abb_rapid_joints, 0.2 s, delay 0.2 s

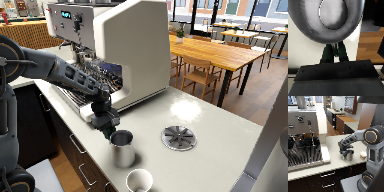R joints -19 11 124 -19 51 115, 405 66 86, 2 -26 -97, -99 -11 1, 15. Torso joints 532. Camera 161 -419 578, 57 65 -50, 75 -66 0
MoveAbsJ [-18.6,10.6,123.7,-19.1,50.9,115.0], vmax, fine, tool0;
g_MoveTo 14.7;
Set_torso [532.1];

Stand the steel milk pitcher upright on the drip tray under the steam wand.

MoveAbsJ [-18.7,9.6,123.7,-19.0,51.7,114.1], vmax, fine, tool0;
g_MoveTo 0.0;
